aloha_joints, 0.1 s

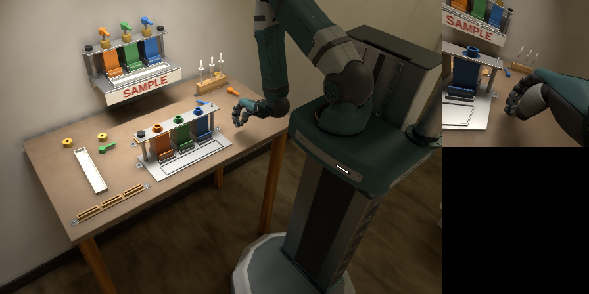R joints 94 58 142 -73 25, 61 -393 925, 23 -32 -92, -40 -89 21, 20, tips 15 29 124, 22 64 125, 4 65 125. Torso joints 799. Base. Camera 738 371 1720, -46 -58 -67, -79 61 2
[1.639, 1.007, 2.484, -1.271, 0.438, 0.21, 0.015, 0.029, 0.124, 0.022, 0.064, 0.125, 0.004, 0.065, 0.125, 0.799, 0.000, 0.000, 0.000]

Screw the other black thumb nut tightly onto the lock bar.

[1.631, 0.832, 2.482, -1.038, 0.291, 0.06, 0.016, 0.037, 0.122, 0.021, 0.060, 0.124, 0.004, 0.062, 0.124, 0.799, 0.000, 0.000, 0.001]
